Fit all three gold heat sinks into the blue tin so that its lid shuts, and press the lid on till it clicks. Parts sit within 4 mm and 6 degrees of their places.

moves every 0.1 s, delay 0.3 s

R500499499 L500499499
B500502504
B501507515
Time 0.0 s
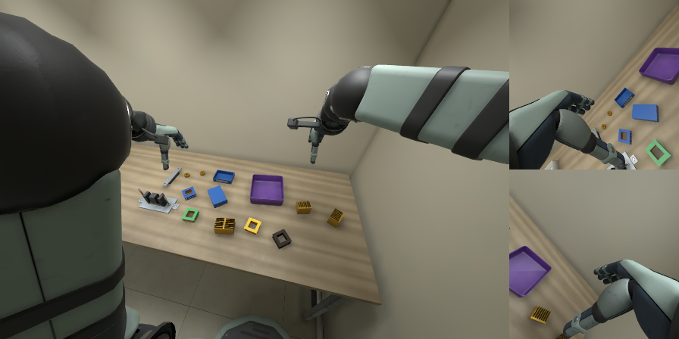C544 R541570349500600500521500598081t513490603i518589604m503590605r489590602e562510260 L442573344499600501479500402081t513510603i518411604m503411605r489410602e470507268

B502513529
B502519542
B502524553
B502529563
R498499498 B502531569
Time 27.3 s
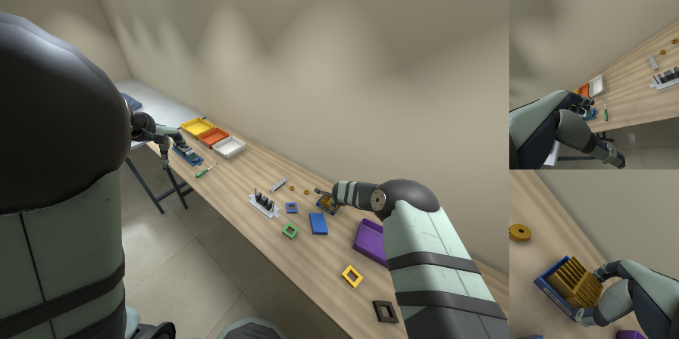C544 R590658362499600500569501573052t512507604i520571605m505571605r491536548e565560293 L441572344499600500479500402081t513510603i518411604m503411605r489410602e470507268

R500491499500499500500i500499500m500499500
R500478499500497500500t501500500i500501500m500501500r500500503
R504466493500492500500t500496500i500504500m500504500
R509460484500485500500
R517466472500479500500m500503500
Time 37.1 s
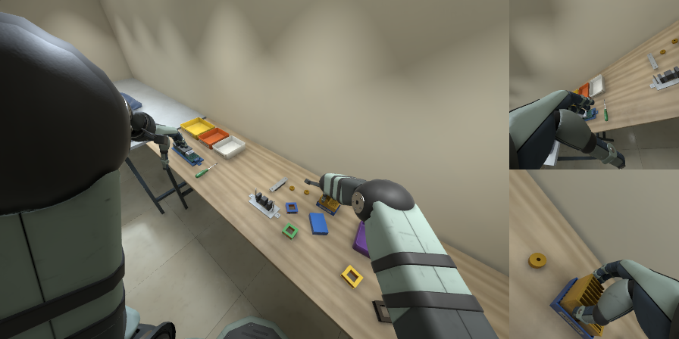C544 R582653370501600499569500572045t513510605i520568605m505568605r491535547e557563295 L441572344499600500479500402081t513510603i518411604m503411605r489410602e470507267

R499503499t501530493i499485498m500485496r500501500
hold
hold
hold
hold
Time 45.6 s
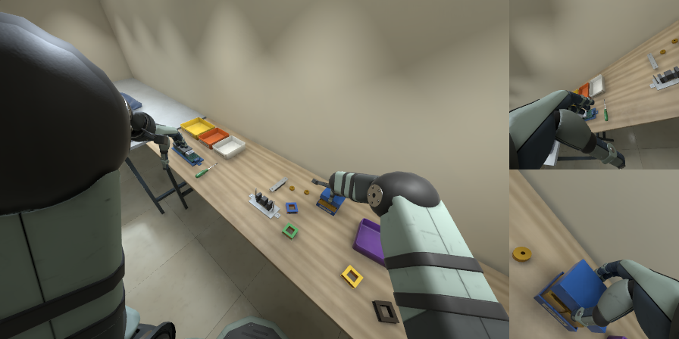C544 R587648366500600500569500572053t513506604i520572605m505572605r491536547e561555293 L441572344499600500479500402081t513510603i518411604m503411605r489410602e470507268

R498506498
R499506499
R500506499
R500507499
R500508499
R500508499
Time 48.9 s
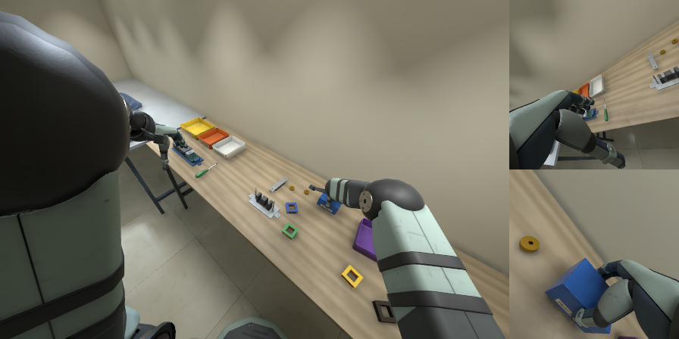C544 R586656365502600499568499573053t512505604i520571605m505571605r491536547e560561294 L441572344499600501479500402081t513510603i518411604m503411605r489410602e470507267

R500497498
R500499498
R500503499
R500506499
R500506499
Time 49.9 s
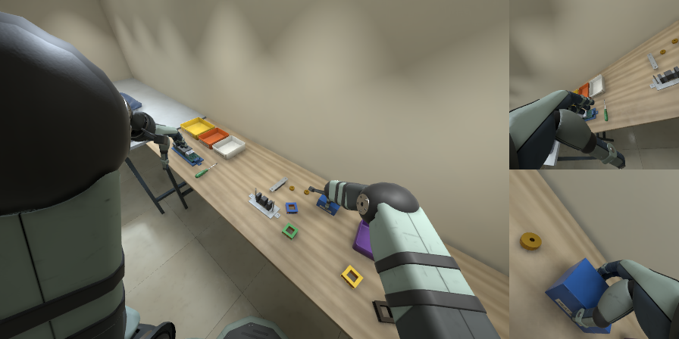C544 R586659366502600500568499573054t512505604i520571605m505571605r491536547e560564294 L441572344499600500479500402081t513510603i518411604m503411605r489410602e470507267

Rt500499500i500501500m500501500
Rt500496500i500505500m500505500
Rt500493500i500507500m500509500r500499504
Rt501494500i500508500m500509500
Ri500504500m500505500r500499505
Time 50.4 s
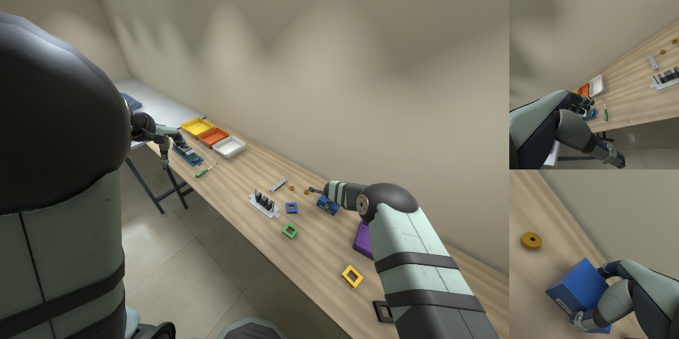C544 R586659366502600500568499573059t512502604i520574605m505574605r491536547e560564295 L441572344499600500479500402081t513510603i518411604m503411605r489410602e470507267

Rt501500501m500500499r500499504
Rm500499500r500499504
R501493499
R501482499
R499469497
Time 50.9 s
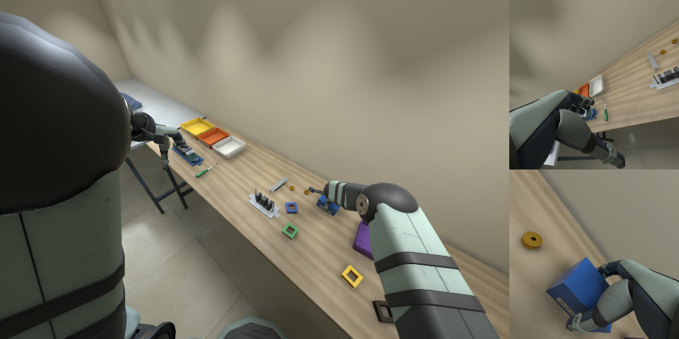C544 R586659366502600499568499573073t513496604i520582606m505582605r491534553e560564295 L441572344499600500479500402081t513510603i518411604m503411605r489410602e470507268

R498458492e496464492
R497454484e495456487
R496456476500500501500
R495465474
R496475479500500501500
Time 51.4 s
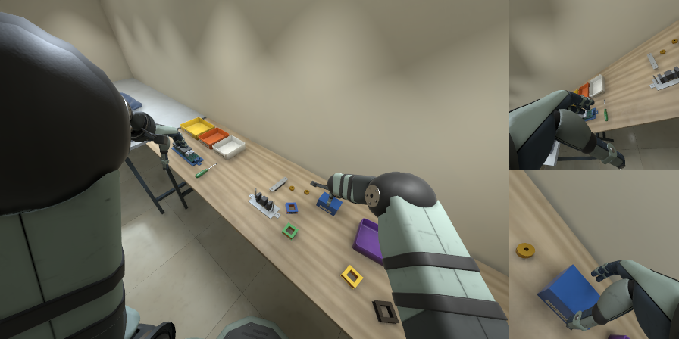C544 R586645363502600500568499573072t513497605i520581606m505582605r491534555e559547290 L441572344499600500479500402081t513510603i518411604m503411605r489410602e470507267

R498485487
R499494494
hold
hold
hold
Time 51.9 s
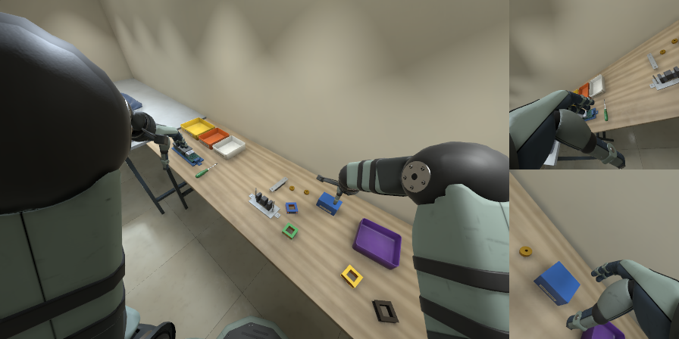C544 R584630354500600500568500573072t513497605i520581606m505582605r491534555e559534284 L442572344499600500479500402081t513510603i518411604m503411605r489410602e470507268

hold
hold
hold
hold
hold
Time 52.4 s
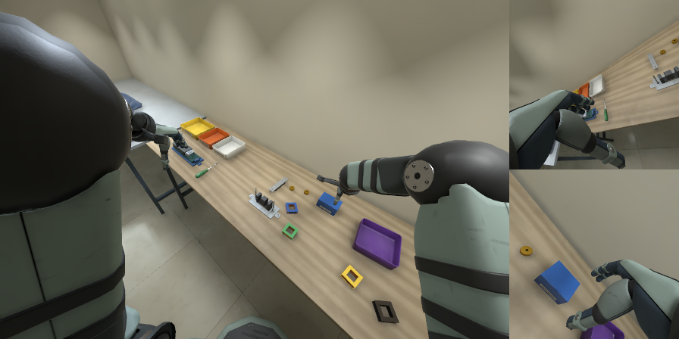C544 R584630353500600500568500573072t513497605i520581606m505582605r491534555e559533284 L441573344499600500479500402081t513510603i518411604m503411605r489410602e470507268

hold
hold
hold
hold
hold
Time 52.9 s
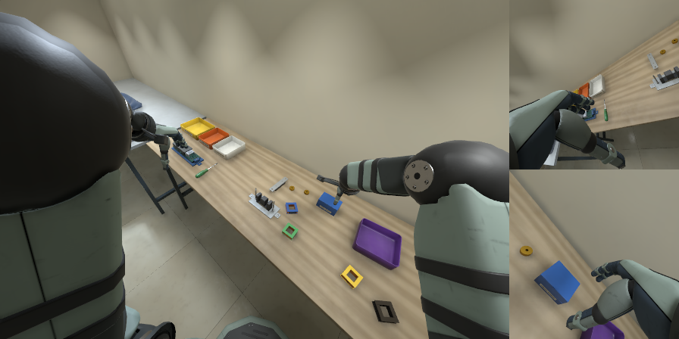C544 R584630353500600500568500573072t513497605i520581606m505582605r491534555e559534284 L441573344499600500479500402081t513510603i518411604m503411605r489410602e470507268

hold
hold
hold
hold
hold
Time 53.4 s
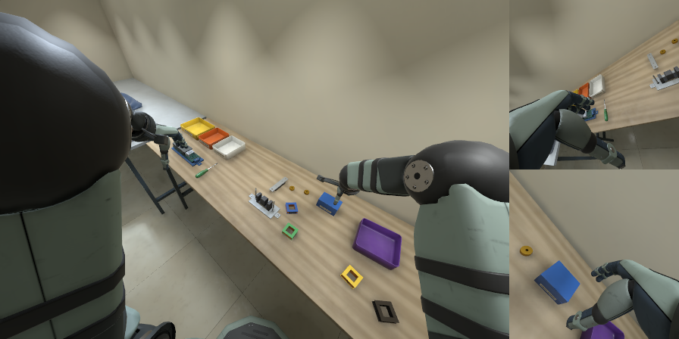C544 R584630353500600500568500573072t513497605i520581606m505582605r491534555e559534284 L441573344499600500479500402081t513510603i518411604m503411605r489410602e470507268

done
